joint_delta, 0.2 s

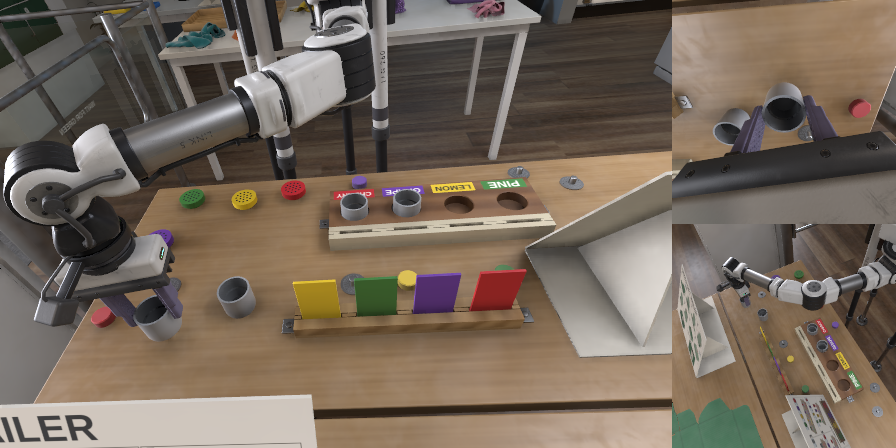R joints 17 96 94 62 82 90 115, 676 -485 73, 0 0 -100, -23 -97 0, 49. Torso joints 629. Base. Camera 1045 -323 478, -70 22 -68, 38 92 -9

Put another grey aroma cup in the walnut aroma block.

R425527480597481517476485
